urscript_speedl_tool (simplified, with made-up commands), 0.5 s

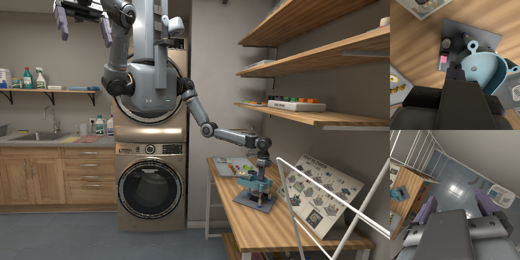R -284 -130 562, 30 90 -31, -72 0 -69, 94. L 407 495 1118, 0 100 0, -52 0 -85, 4. Base. Camera 1515, 1 19 98, 100 -3 0

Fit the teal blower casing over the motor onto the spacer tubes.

right: speedl(in_tool([0.000, 0.000, 0.000, 0.00, 0.00, 0.00]), a=5)
right: rq_move(0)
left: speedl(in_tool([-0.001, 0.000, 0.070, 0.00, 0.00, 0.00]), a=5)
left: rq_move(255)
set_base([0.000, 0.000, 0.000])
